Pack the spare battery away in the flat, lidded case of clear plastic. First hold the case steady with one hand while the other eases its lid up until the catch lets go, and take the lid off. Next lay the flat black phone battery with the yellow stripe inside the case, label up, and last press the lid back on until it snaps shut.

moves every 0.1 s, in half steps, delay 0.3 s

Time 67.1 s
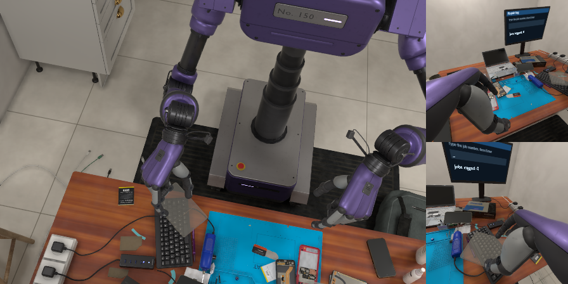C558 R499892422531589467429499430056t527525718i527635720m511579610r482575598l461573589e492907563 L621874413452587508519501598064t527480718i526356720m511424630r483429616l463431605e760867491

R599496481498468496500e485482472
R599498481498468496500e465474473
R593502482498470496500e484478471
R595510484496470495500
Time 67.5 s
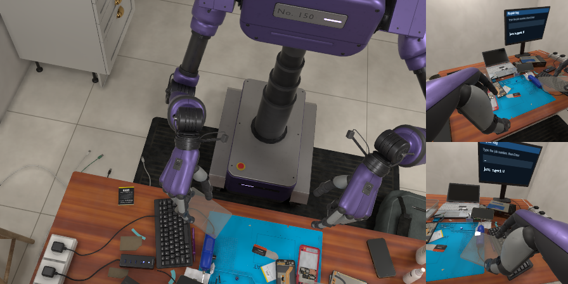C558 R520891418539589476448500415056t527525718i527635720m511579610r482575598l461573589e493905558 L621874413452587508519501598064t527480718i526356720m511424630r483429616l463431605e760867491

R595520484496470495500
R585542487496478495500e521504491
R573556490496486495500e495502504
R559558495496492495500e490502510
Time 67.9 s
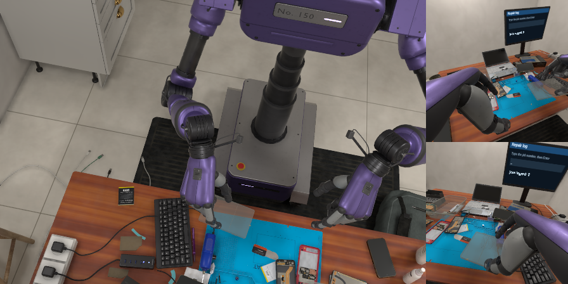C558 R541893415544589486469500405056t527525718i527635720m511579610r482575598l461573589e492901552 L621874413452587508519501598064t527480718i526356720m511424630r483429616l463431605e760867491

R541544497495496497500e502506511
R526532501495498497500e511510508
R516524502498498496500e512508504
R509514501
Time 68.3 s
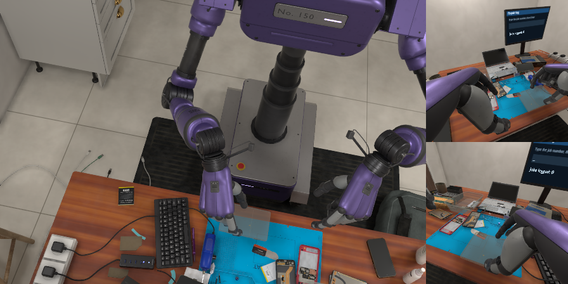C558 R556904413546588491480500402056t527525718i527635720m511579610r482575598l461573589e491901553 L621874413452587508519501598064t527480718i526356720m511424630r483429616l463431605e760867491

hold
hold
hold
hold
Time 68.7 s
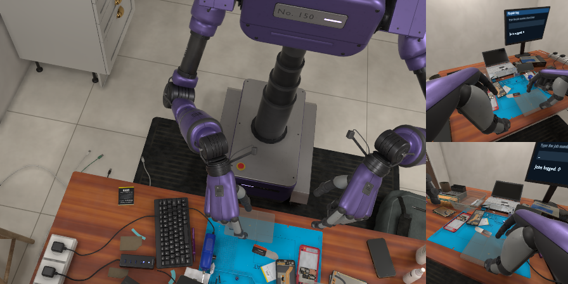C558 R560908412548587491481500402056t527525718i527635720m511579610r482575598l461573589e493903555 L621874413452587509519501598064t527480718i526356720m511424630r483429616l463431605e760867491

R500512500 L485514504
R500520500 L468526504
R500522503 L449540506500498500500
R499516502 L441546507
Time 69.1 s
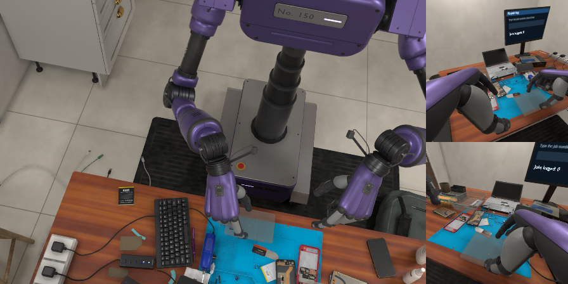C558 R560908412548587490481499402056t527525718i527635720m511579610r482575598l461573589e493903555 L620874413452587508519501598064t527480718i526356720m511424630r483429616l463431605e760867491

R500512503 L440548509
R500508503 L440548509
R500508503 L438548508e446524496
R499506502 L441548507497498500500e448524498
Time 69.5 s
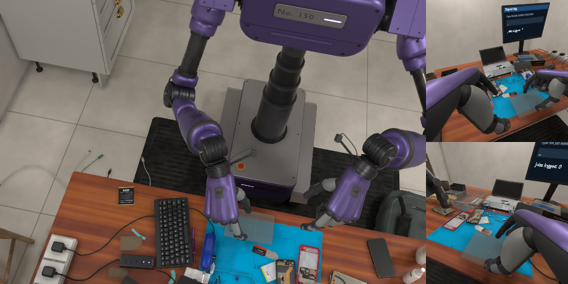C558 R560912412548587490481500402056t527525718i527635720m511579610r482575598l461573589e493904557 L609883414452587509519500598064t527480718i526356720m511424630r483429616l463431605e750873490

R500504503 L451538507e454522499
R500506503 L464532506e462518502
L474520506499498502500e472512502
L483514503
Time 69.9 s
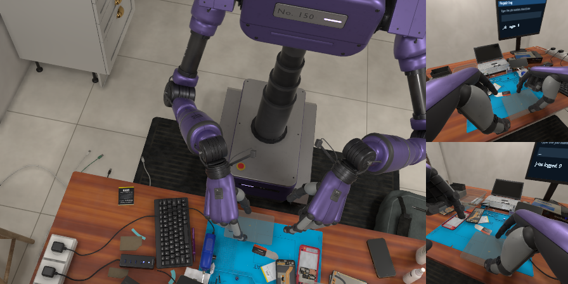C558 R560913412548587490481499402057t527524718i528635720m511579610r482575598l461573589e493904557 L596893414453588509519500598064t527480718i526356720m511424630r483429616l463431605e740878490

L492508501
hold
hold
hold
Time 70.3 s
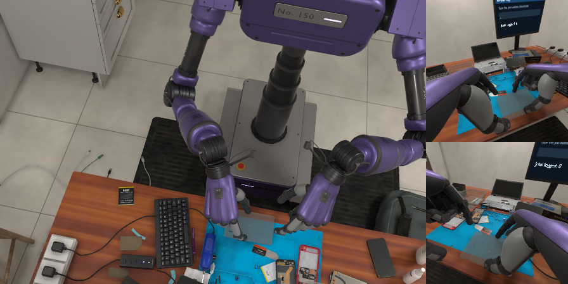C558 R560913412548587490481499402057t527524718i528635720m511579610r482575598l461573589e493904557 L591897415452588508518501598064t527480718i526356720m511424630r483429616l463431605e737880490

R500500503500500500500
hold
hold
hold
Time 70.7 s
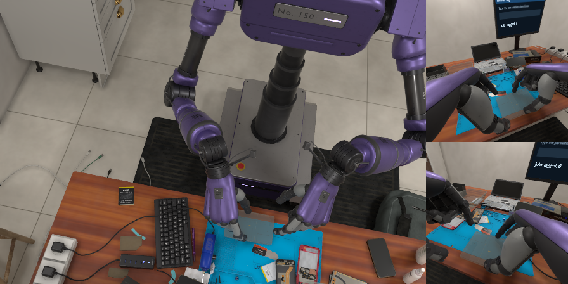C558 R560913412548587490481499402056t527524718i528635720m511579610r482575598l461573589e493904558 L591897415452587508518501598064t527480718i526356720m511424630r483429616l463431605e737880490

R502502501 L477510498
R502504501t501527496i501475496m500499503r500499502l501499502 L451520493
Rt500502500i499500500m500497511r500499503 L438526491
Rt500482500i499522500m500499514r500494511l501497508 L439522489
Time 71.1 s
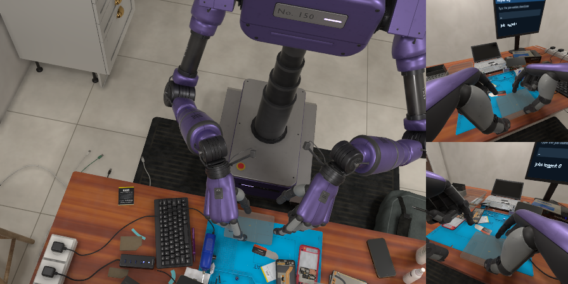C558 R560913412548587490481499402056t527524718i528635720m511579610r482575598l461573589e493904558 L589897414452587508518501598064t527480718i526356720m511424630r483429616l463431605e735880490

R499502502t499477500i499528500m500500511r500496513l501496513 L444522490
Rt499473499i499531499m500500510 L447528492497496500500
R500500503501498506500t500488499i500511499r500501506 L463544496e467514506
R502496504501496508500t500498500i500501500r500500503l501500502 L483552500
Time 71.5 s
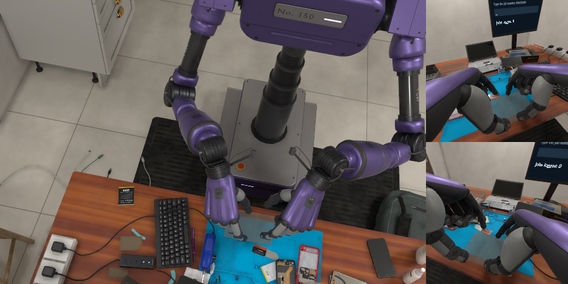C558 R560913412548587490481499402078t527511718i526653720m511577623r483570609l462569598e493904558 L576903412453588509519500598064t527480718i526356720m511424630r483429616l463431605e723882488

Rt500503500i500496500 L497542500
R502498501500500503500 L500526503
L499514504
L500508503
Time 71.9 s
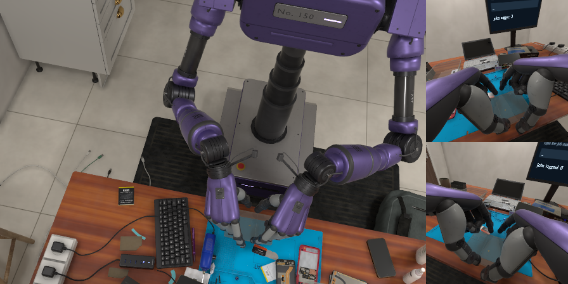C558 R560913413545589491482499402094t526500718i526663719m511576630r483570615l463568604e492903556 L571912410453588508517500598064t527480718i527356720m511424630r483429616l463431605e719884489

L500510503
L499508502500500500500t499499500
L500508503
Li499501499
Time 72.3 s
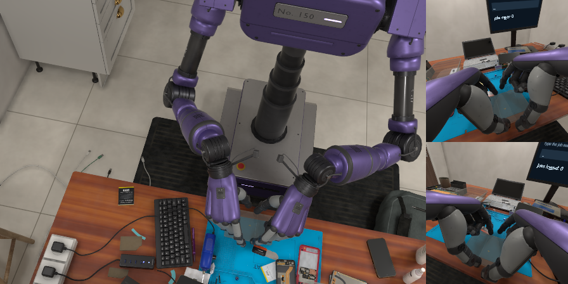C558 R560913413544589491482499402091t526502718i526662719m511576630r483570615l463568604e493903555 L571913410452587507517501599064t527480718i527356720m511424630r483429616l463431605e719885491

Lt499496500i499504500
L499506502t499488500i499512500
L500504503i500512500
Li500512500
Lt499500500i500501500
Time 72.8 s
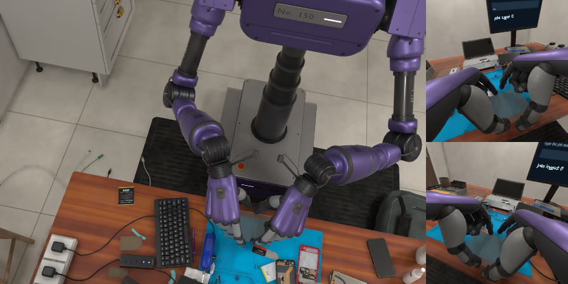C558 R559913413544589491482499402091t526502718i526662719m511576630r483570615l463568604e493903555 L571913410452587508517501598062t527479718i526358720m511424630r483429616l463431605e719886491

Lt500484498i502517498m500500497r500500497l500500497
Lt502466494i504534494m500501494r500500495l500500495
Lt503452489i506547488r500500495l501499495
Li505547488m500500494r500500495l501499496
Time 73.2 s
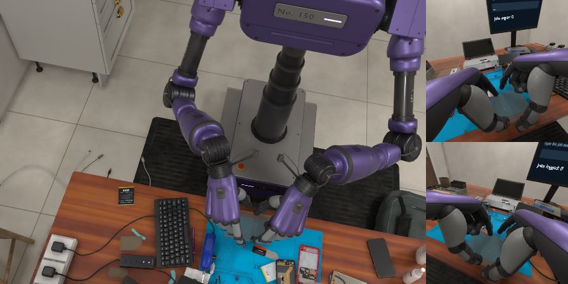C558 R559913413544589491482499402091t526502718i526662719m511576630r483570615l463568604e493903555 L571913410452587507517501599055t527474718i526363720m511424630r483429615l463431604e720886491

Lm500500494r500500495l501499496
L498506503m500500494r499499495l501499496
Lm500500495r499499495l501499496
Lm501500495r499499495l500499496
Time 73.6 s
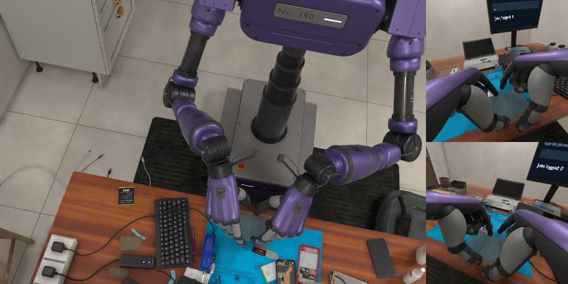C558 R559913413544589491482499402091t526502718i526662719m511576630r483570615l463568604e493903555 L571913410452587507517501599054t528474718i527363720m511424622r483430608l463430598e720886491

R500502503 Lm501500495r500499495l500499496
R500510503 L495498504499500494500m500499495r500499495l500499496
R502518501500498500500 L492488504498500489500
R500514500 L489480505497500483500m500498497r499498498l500498498
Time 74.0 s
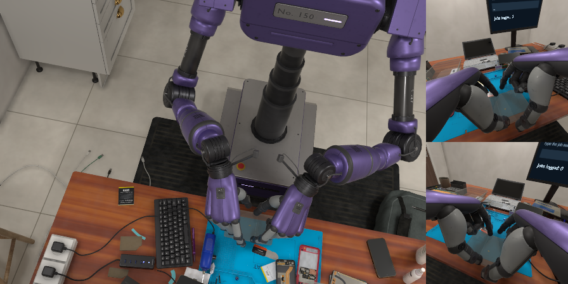C558 R559913413544589491482499402091t526502718i526662719m511576630r483570615l463568604e493903556 L571913410452587507517501599054t528474718i527363720m512424615r483429602l462429592e719886491

R499504502 L488476504497500480500
L490480503498500482500m500498498r499497499
L492486504498502486500
L496494502
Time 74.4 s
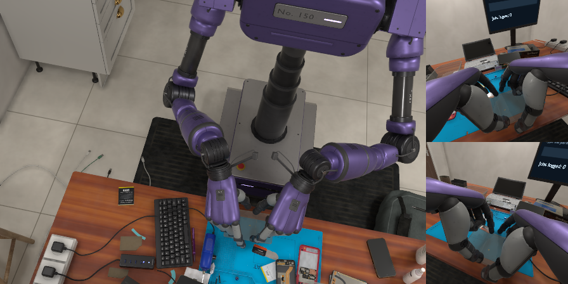C558 R559916412544589492483499401091t526502718i526662719m511576630r483570615l463568604e492904556 L570910411461592505516502599055t528474718i527363720m511422611r482427599l462427589e713882486

hold
hold
L500498503
hold
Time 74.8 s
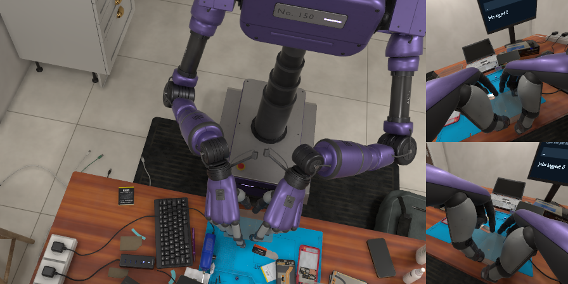C558 R559916413544589492483499401091t526502718i526662719m511576630r483570615l463568604e492904556 L569908411467594504517501599055t528474718i527363720m511421610r482426598l461426589e709879483

hold
Rt500506500i500494500
hold
Ri500494500
Rt500505500i500494500
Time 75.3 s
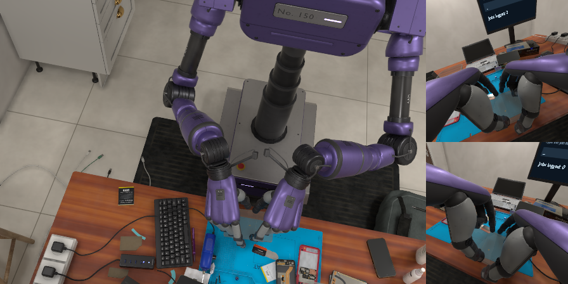C558 R559915413544589492483499401091t526502718i526662719m511576630r483570615l463568604e492904556 L569908411467594504517501598055t528474718i527363720m511421609r482426598l461426589e710879483

Rt500505500i500494500
Rt500501500i500494500
Rt500499500i500494500
Rt500510500i500490500m500500499r500500499l500500499
